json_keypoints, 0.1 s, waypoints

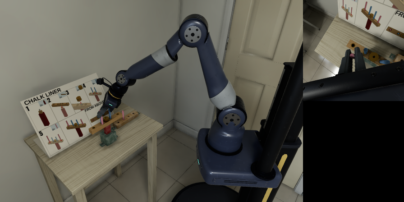R 629 -53 213, 59 7 -80, 12 -99 0, 9. Base. Camera 333 759 813, 6 -84 -54, -100 -7 0
{"arm": {"points": [558.6, -61.9, 309.2, 627.7, -39.1, 212.7, 631.1, -67.6, 212.7]}, "base": [0.0, 0.0, 0.000]}

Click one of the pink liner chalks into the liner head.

{"arm": {"points": [588.3, -53.6, 304.4, 658.0, -36.4, 207.7, 660.0, -56.3, 207.7]}}
